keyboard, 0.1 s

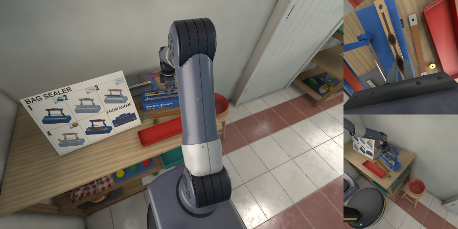R -15 608 599, 0 100 1, 18 1 -98, 17. Base. Head -22 54. Camera 724, 0 81 58, 100 0 0

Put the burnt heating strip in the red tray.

> r3 s4 x17
